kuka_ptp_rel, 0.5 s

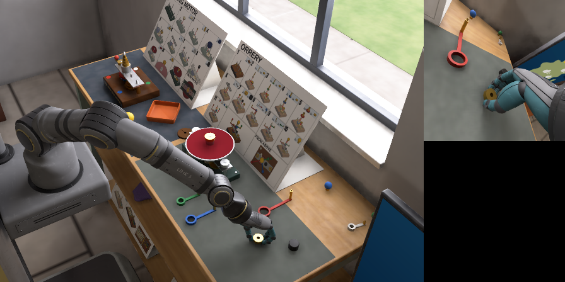R joints 67 56 25 83 -48 11 24, 459 -411 13, 0 0 -100, 79 -62 0, 21, tips 13 22 104, 20 56 105, 5 56 105. Torso joints 529. Base. Camera -42 -1007 1043, 38 64 -66, 86 -52 0

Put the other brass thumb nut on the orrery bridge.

PTP_REL {A1 5.54, A2 -14.15, A3 7.10, A4 16.06, A5 2.22, A6 -0.12, A7 -2.96}
GRIP(5.3)
SET_thumb({thumb_x 0.0, thumb_y 3.0, thumb_z -0.4})
SET_index({index_x 0.3, index_y -2.7, index_z -0.6})
SET_middle({middle_x 0.1, middle_y -2.4, middle_z -1.2})
